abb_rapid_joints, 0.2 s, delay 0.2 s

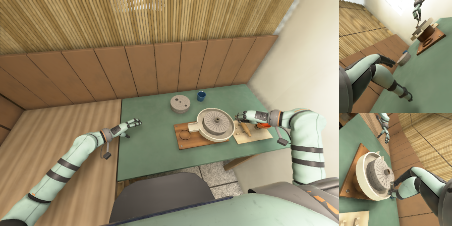R joints -11 31 34 119 115 -97 -40, 339 -389 149, 43 9 -90, 47 83 31, 0, tips 13 30 104, 14 48 105, 5 38 55. L joints 9 39 -28 106 99 -37 -47, 417 108 63, 29 -50 -82, -41 71 -58, 81, tips 13 10 103, 18 -89 104, 3 -89 105. Torso joints 312. Base. Camera 97 -14 613, 58 -11 -81, -17 -98 1
T_ROB_R: MoveAbsJ [-10.9,31.2,34.3,119.0,114.6,-97.4,-39.6], vmax, fine, tool0;
T_ROB_R: g_MoveTo 0.3;
T_ROB_R: Set_thumb [12.6,30.1,104.5];
T_ROB_R: Set_index [13.8,48.3,105.2];
T_ROB_R: Set_middle [5.4,37.7,54.6];
T_ROB_L: MoveAbsJ [9.5,38.7,-27.5,105.5,99.0,-36.6,-47.4], vmax, fine, tool0;
T_ROB_L: g_MoveTo 80.6;
T_ROB_L: Set_thumb [12.7,10.3,103.3];
T_ROB_L: Set_index [17.8,-89.0,104.3];
T_ROB_L: Set_middle [3.4,-89.5,105.3];
Set_torso [312.2];
Set_base [0.0,0.0,0.0];

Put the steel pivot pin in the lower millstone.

T_ROB_R: MoveAbsJ [-11.0,32.3,31.9,122.1,109.9,-91.9,-20.4], vmax, fine, tool0;
T_ROB_R: g_MoveTo 0.0;
T_ROB_R: Set_thumb [13.6,37.0,102.5];
T_ROB_R: Set_index [14.8,41.8,103.2];
T_ROB_R: Set_middle [5.4,37.7,54.8];
T_ROB_L: MoveAbsJ [9.4,38.7,-27.5,105.4,99.1,-36.6,-47.5], vmax, fine, tool0;
T_ROB_L: Set_thumb [12.7,10.2,103.3];
Set_base [0.0,0.1,0.0];
